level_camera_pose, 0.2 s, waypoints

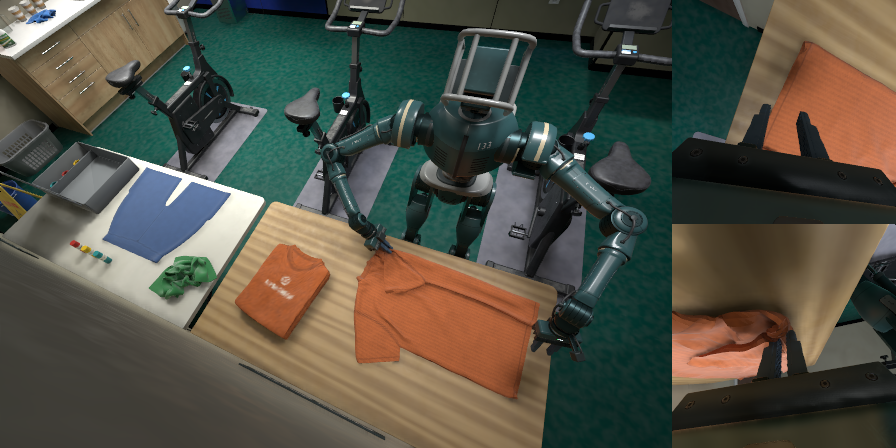R 72 1253 622, 61 75 -28, 42 0 91, 9. L 510 1130 180, -12 95 -28, -97 -5 25, 35. Base. Camera 2079, -11 85 52, 99 13 0
R518813406561575472542500591009 L627783295488595472403495525035 B500500500

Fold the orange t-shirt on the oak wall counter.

R517813406561575472542500591009
